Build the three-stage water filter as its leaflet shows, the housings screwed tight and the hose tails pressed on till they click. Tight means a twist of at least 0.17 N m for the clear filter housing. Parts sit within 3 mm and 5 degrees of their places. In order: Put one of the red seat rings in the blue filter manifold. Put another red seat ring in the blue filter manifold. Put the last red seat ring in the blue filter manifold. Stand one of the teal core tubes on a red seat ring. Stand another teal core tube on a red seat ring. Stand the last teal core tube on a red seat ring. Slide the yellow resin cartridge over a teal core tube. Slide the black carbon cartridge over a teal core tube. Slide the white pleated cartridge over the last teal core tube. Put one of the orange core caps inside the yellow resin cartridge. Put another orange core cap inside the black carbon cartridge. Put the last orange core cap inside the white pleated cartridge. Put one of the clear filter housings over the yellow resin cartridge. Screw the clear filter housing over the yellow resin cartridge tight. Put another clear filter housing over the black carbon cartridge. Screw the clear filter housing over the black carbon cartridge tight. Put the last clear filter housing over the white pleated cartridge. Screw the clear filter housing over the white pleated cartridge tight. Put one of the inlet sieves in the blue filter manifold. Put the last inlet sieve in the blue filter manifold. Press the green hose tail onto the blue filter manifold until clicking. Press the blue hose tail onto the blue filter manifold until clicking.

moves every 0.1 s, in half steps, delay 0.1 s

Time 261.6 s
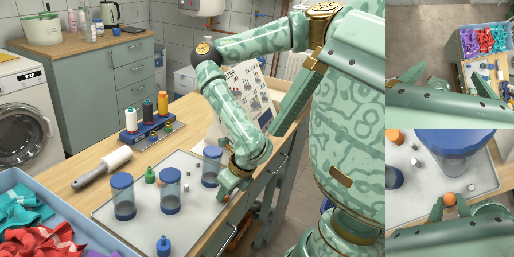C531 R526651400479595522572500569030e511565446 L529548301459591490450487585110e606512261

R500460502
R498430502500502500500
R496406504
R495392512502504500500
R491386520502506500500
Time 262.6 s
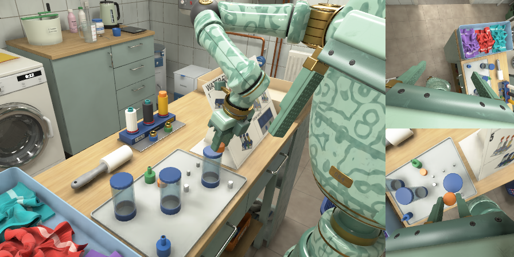C531 R518612414481595523579501561030e514537471 L529548301459591490450486585110e606512261

R442478599502524500500
R440480597502522500500
R438480597502522500500
R434480599502522500500
R434480599502524500500
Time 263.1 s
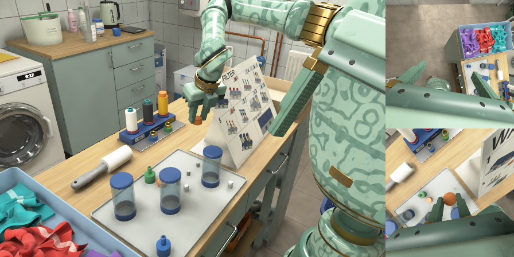C531 R503606438486595527589500545030e529536493 L529548301459591490450486585110e606512261

R434480597502524502500
R436480595502522502500
R436480595502522500500
R434480595502522500500
R434480595502522502500
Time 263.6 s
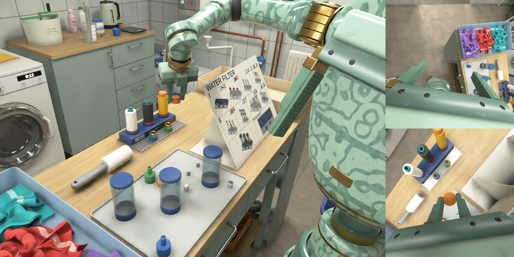C531 R486601463493595529597500525030e537537500 L529548301459591490450487585110e606512261

R434480597502522502500
R434480597502522502500
R434484595502522502500
R438502593502522502500
R442526589502520502500
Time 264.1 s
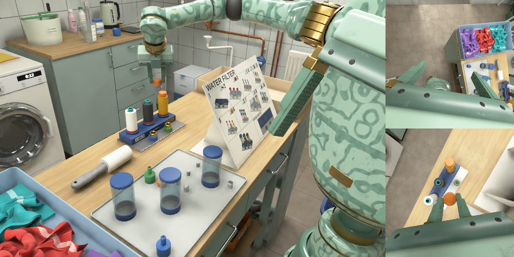C531 R469597487498595530600500506030e535536498 L529548301459591490450487585110e606512261

R455558568502514502500
R470580543502508502500
R487574523502504502500
R496554510
R500526502
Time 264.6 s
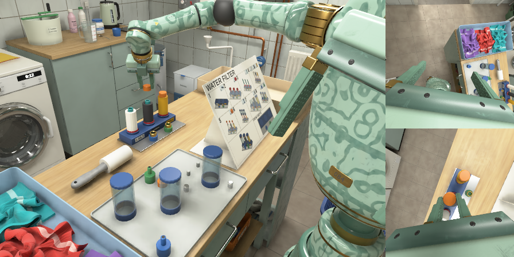C531 R460613499501595531600500496030e528541492 L529548301459591490450487585110e606512261

hold
hold
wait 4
R501504486
R503510474
R503514474
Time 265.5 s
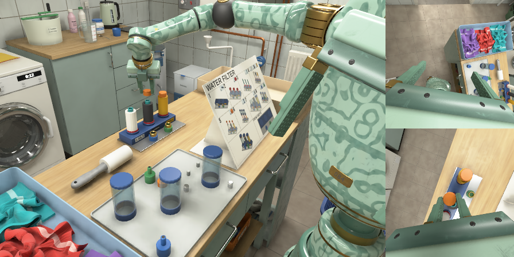C531 R460616497501595531600500496030e528542492 L529548301459591490450487585110e606512261

R503518482
R502518490
R502516496
R500514500
R500514500500500502500
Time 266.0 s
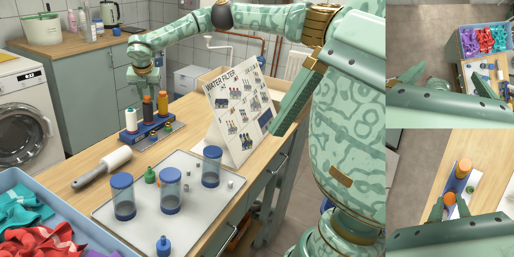C531 R461620494501595531600500496030e527544490 L529548301459591490450487585110e606512261

R502508500
hold
hold
R500502502
hold
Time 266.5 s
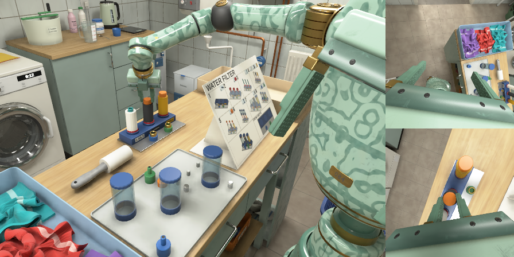C531 R461621494500595531600501496030e527544490 L529548301459591490450487585110e606512261

R500502500500500500510
hold
hold
hold
R502496500
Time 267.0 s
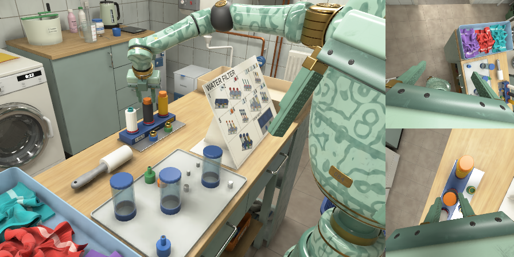C531 R460622494500595531600501496040e527544490 L529548301459591490450487585110e606512261

R502482500
R502468494498500500504
R510472462496494500500
R519488425494488498500
R526508401494486498500
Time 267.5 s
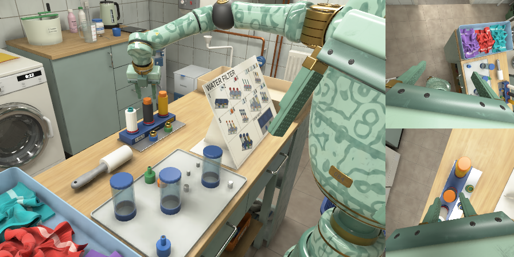C531 R462617486499596529600501500044e528542492 L529548301459591490450487585110e606512261

R527524391492486498500e489498488
R529532389490484498500e485498483
R527532389490484498500e481506477
R529532389492484498500e477512471
R529532389492484498500e475514467
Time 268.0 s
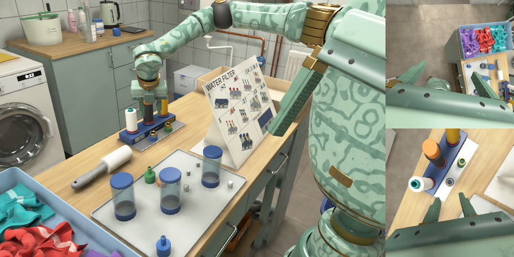C531 R469623461497597522599500513044e524543487 L529548301459591490450487585110e606512261

R527530389490484498500e472512461
R529530389490484496500
R529530389490484496500
R529532391490484498500
R529534393492484498500
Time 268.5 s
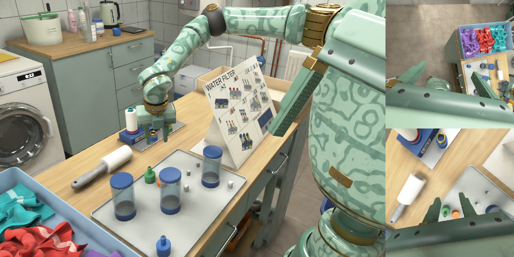C531 R477632429496599514596500529044e516547475 L529548301459591490450487585110e606512261

R526536405492484498500
R517538435
R509536470496496498500
R502522494
hold
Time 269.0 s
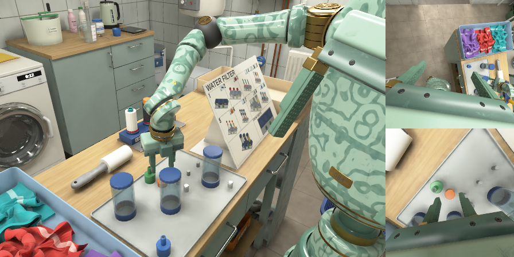C531 R481641414497599510593500536044e513553465 L529548301459591490450487585110e606512261

hold
R500498500
hold
hold
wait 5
R500510500
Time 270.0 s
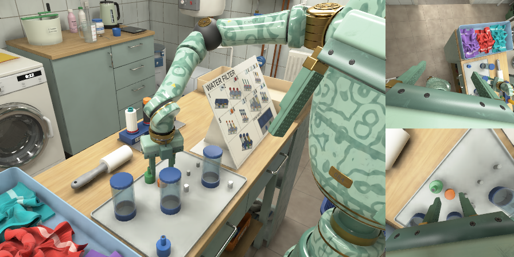C531 R480641414497599509593500536044e513553465 L529548301459591490450487585110e606512261

R500522498
R502536498
R502542498
R500534498500498502500
R500520498
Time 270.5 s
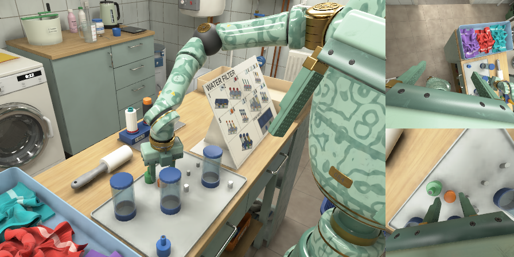C531 R480649414496599510593500536044e513558462 L529548301459591490450487585110e606512261

R502510500
hold
hold
R500498500500500500481
hold
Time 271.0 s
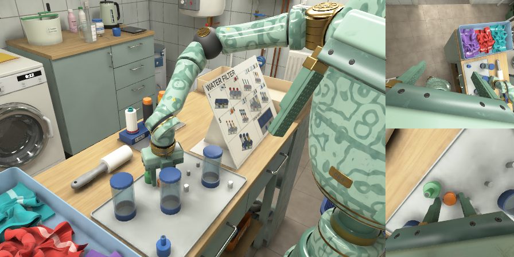C531 R480651414496599510593500536043e513559462 L529548301459591490450487585110e606512261

hold
hold
R502498500500500500494
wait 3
R500486500
R498466502
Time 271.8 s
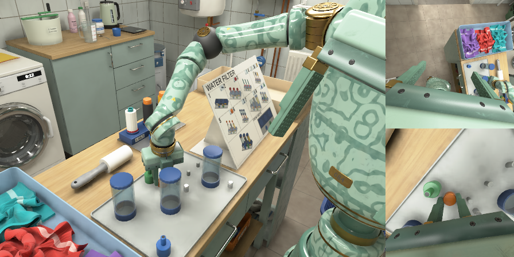C531 R480650414496599510593500536030e513558462 L529548301459591490450487585110e606512261

R495440512500502500500
R489420524500506500500
R480418545500510500500
R469430565502512498500
R461446582502514498500
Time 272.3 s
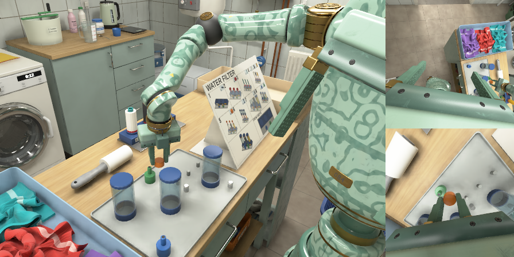C531 R475630425497599510595500530030e515548472 L529548301459591490450487585110e606512261

R458460590500516500500
R456466594500516500500
R454466596500516500500
R456468592502516500500
R456468594502516500500
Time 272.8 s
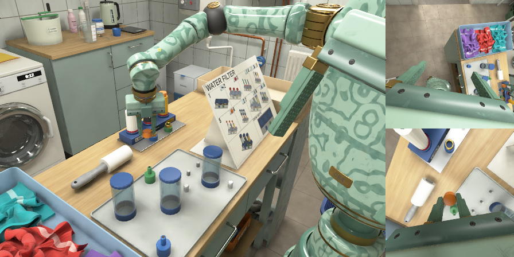C531 R464622449499599510599499516030e520544482 L529548301459591490450487585110e606512261

R456466592502516502500
R458466592502516502500
R458468592502516502500
R456468592500516500500
R456472590500516500500
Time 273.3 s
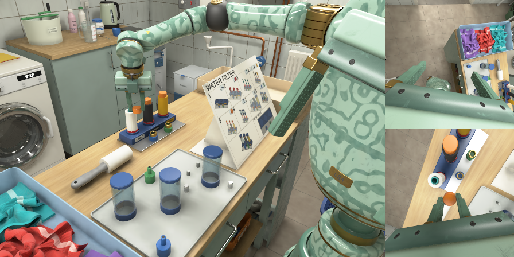C531 R453614471500600510600500502030e521542483 L529548301459591490450487585110e606512261

R461480580502514502500
R474500555502510502500
R489518522
R496518506
R498508500
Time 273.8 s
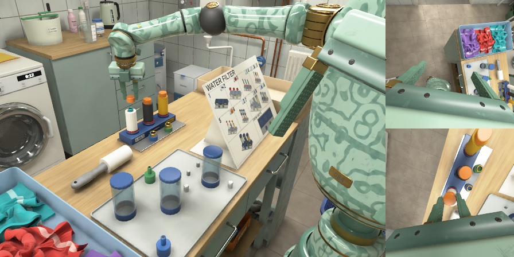C531 R447615483500599510600500495030e518545478 L529548301459591490450487585110e606512261

hold
hold
hold
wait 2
R503502486
R503506474
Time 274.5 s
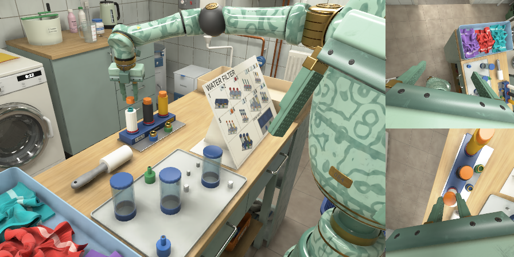C531 R447615482500599510600500495030e518545478 L529548301459591490450487585110e606512261

R503512472
R501516480
R502518490
R502516498
R502514500
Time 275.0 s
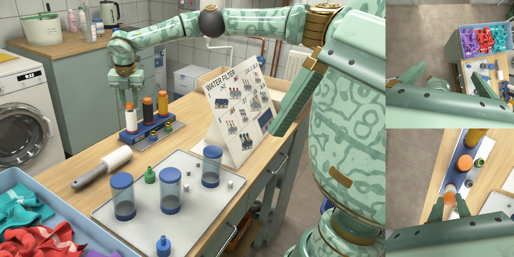C531 R448619477501599510600500495030e517547477 L529548301459591490450487585110e606512261

R500512498
R500508498500500502500
hold
hold
R500502502
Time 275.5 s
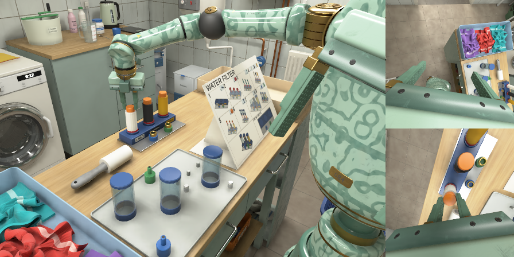C531 R448621477500599510600501495030e517547477 L529548301459591490450487585110e606512261

hold
R500502502500500500510
hold
hold
hold
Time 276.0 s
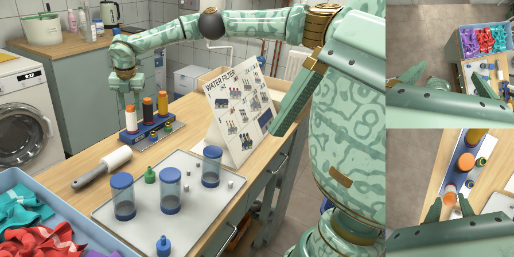C531 R447621477500600510600501495040e517548476 L529548301459591490450487585110e606512261

R502496500
R502482500
R504468494
R515462467498500500500
R529468437498500500530
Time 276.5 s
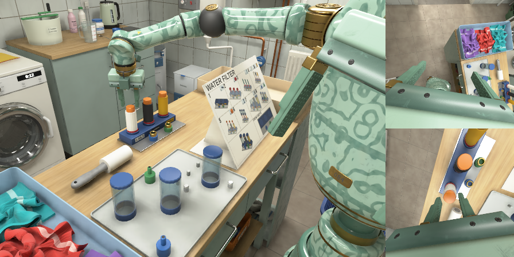C531 R449616475500600510600501495040e518544479 L529548301459591490450487585110e606512261

R540480412498500500500
R548494402496500498500
R550502396
R548504396496500498500e498492494
R548502396494500500500e491494488
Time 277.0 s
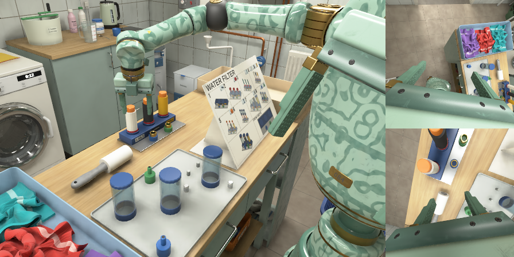C531 R460614450500600508600501495070e520541482 L529548301459591490450487585110e606512261

R550502396
R550502396496500498500
R548502396496500498500
R546502398494500500500
R548502398
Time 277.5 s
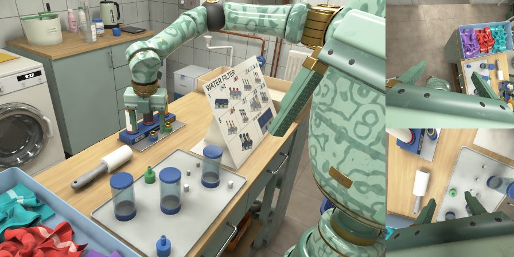C531 R472615423500600504600500495070e516542475 L529548301459591490450487585110e606512261

R550500396496498500500
R548500396496498498500
R546502400
R544502406496500500500
R533500429496500500500
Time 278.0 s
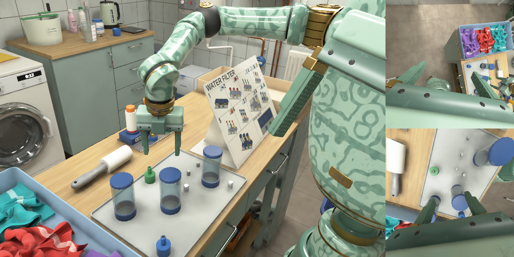C531 R485615397500600502600500496070e510543461 L529548301459591490450487585110e606512261

R522498453496500500500
R511500480
hold
hold
hold
hold
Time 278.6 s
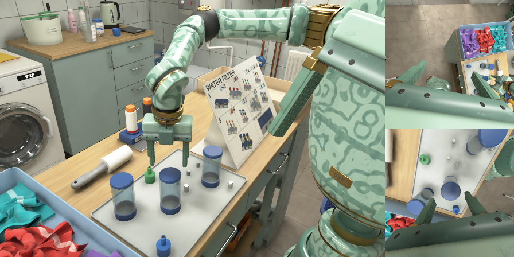C531 R487615391500600500600500496070e509544457 L529548301459591490450487585110e606512261

R502514502
R504534502
R506552502
R504558502
R504548502
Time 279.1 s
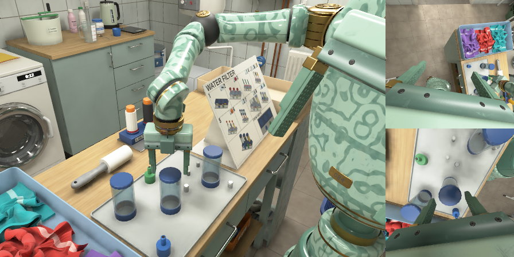C531 R488626391500600500600500496070e510549456 L529548301459591490450487585110e606512261

R502532502
R502514500
hold
R500498500
R500498500500500500481
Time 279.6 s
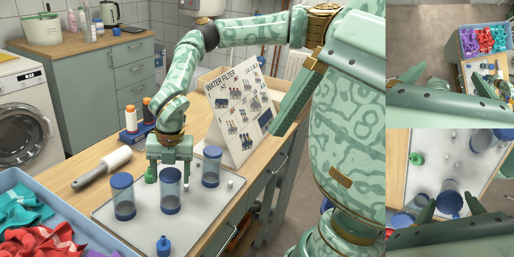C531 R488629391500600500600500496070e510552456 L529548301459591490450487585110e606512261

hold
hold
hold
hold
R500498500500500500493
R500498500500500500504
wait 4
R502484502
R500464504
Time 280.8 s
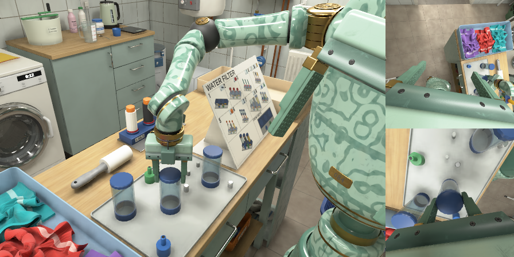C531 R488629391500600500600500496056e510551456 L529548301459591490450487585110e606512261

R497440522
R496428544
R493438574
R492458594
R489470609
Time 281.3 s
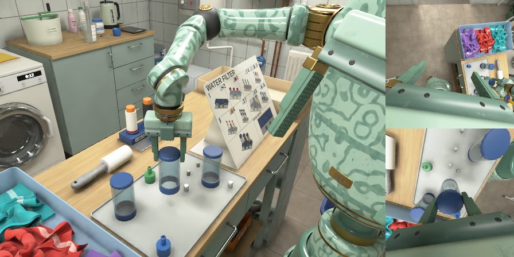C531 R487614405500600500600500496056e514543470 L529548301459591490450487585110e606512261

R489474609
R489474609500498500500
R491474609
R489474609
R489476609
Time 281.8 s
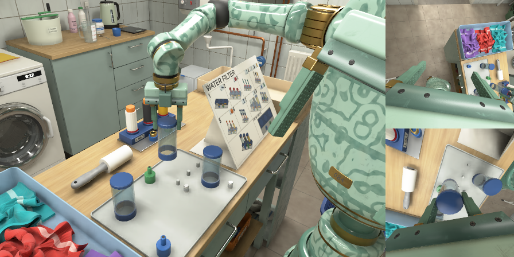C531 R484608430500600499600500497056e527540490 L529548301459591490450487585110e606512261

R489474609502500498500
R489474607
R488474605
R489474607
R489474607
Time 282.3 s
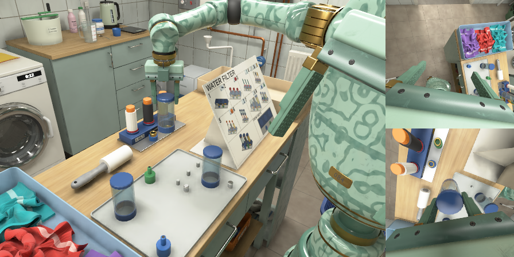C531 R481601461500600500600500497056e540540502 L529548301459591490450487585110e606512261

R487474607
R487474609502498500500
R489474609
R489474607
R489474607
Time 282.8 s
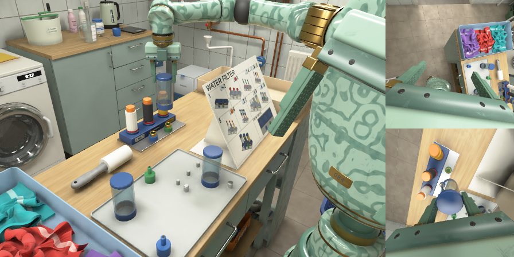C531 R477594489500600500600500498056e547541507 L529548301459591490450487585110e606512261

R487472607
R487474607
R488478603
R490486595502498500500
R493504564
